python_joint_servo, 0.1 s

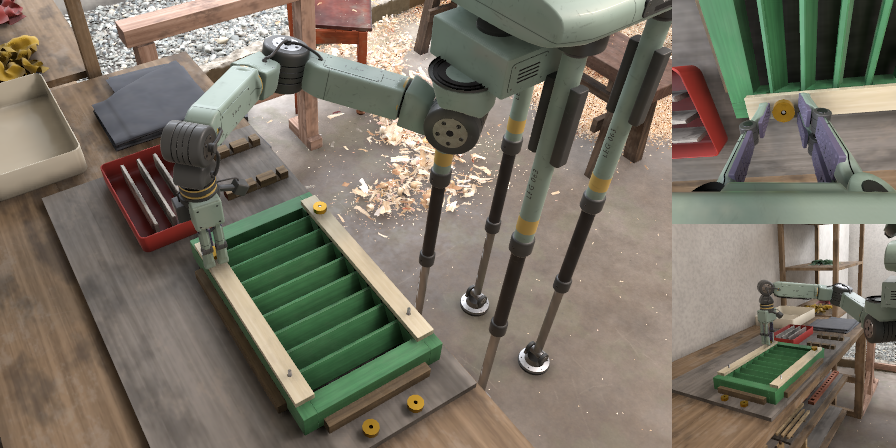R joints 55 99 -81 95 -80 99 -132, 747 -65 101, 0 0 -100, 13 99 0, 35. Torso joints 587. Base. Camera 1007 747 981, -39 -59 -71, -83 56 0
arm.servo_j([0.962, 1.727, -1.408, 1.651, -1.398, 1.724, -2.299])
arm.gripper.move(0.035)
torso.move(0.587)
base.move(0.000, 0.000, 0.000)

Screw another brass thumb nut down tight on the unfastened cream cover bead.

arm.servo_j([0.960, 1.710, -1.393, 1.654, -1.415, 1.739, -2.634])
arm.gripper.move(0.000)
